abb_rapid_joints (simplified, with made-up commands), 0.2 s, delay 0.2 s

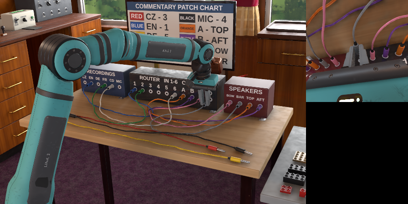R joints 5 17 87 5 64 -24, 870 -54 60, 21 6 -98, -29 96 0, 13. Camera -292 -977 648, 64 68 -36, 71 -70 -5
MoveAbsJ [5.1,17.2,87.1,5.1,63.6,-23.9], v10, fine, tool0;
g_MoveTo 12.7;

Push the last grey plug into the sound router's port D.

MoveAbsJ [4.8,17.7,86.6,5.0,63.7,-23.6], v10, fine, tool0;
g_MoveTo 0.0;
